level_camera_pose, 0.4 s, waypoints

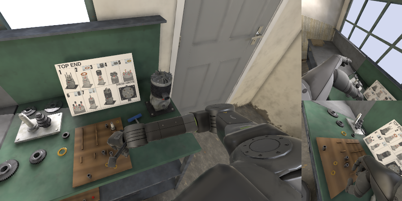R -137 611 285, 3 100 -3, -84 4 54, 14, tips 17 27 106, 18 67 108, 6 44 75, -10 41 66, -22 39 60. L -454 42 -33, 7 43 90, 100 3 -9, 96, tips 15 12 123, 21 -106 124, 4 -106 125, -13 -107 122, -28 -104 102. Base. Head -34 45. Camera 1473, 0 71 70, 100 0 0
R466653321503600497416504554014t500500500i500500500m500500500r500500500l500500500 L387510242507543590600503491096t500500500i500500500m500500500r500500500l500500500 B500500500 E500500

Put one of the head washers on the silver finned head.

R460660310500600500413500549014
